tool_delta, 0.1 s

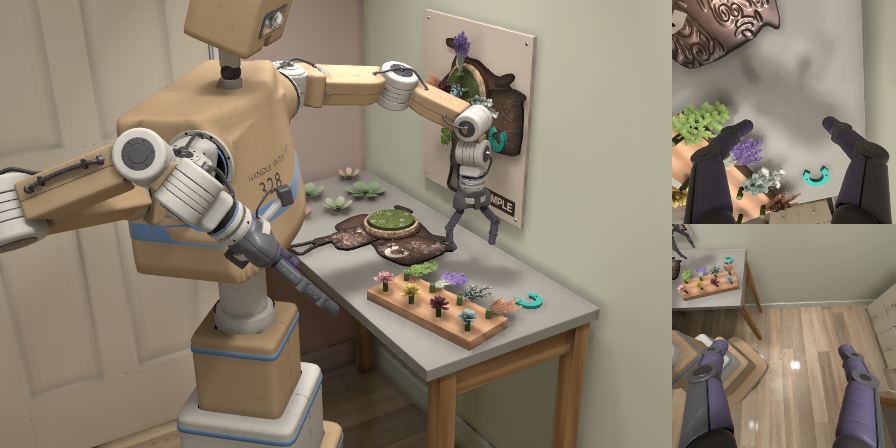R -56 573 1046, 61 74 28, 40 1 -92, 126, tips 0 -74 146, 0 74 147. L 304 903 1833, 2 100 0, 97 -2 23, 82, tips 0 54 146, 0 -45 147. Base. Camera 983, -1 42 91, 100 3 0

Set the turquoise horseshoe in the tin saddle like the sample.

R500500500 L482507503501496497490t500492500i500504500 B500500500
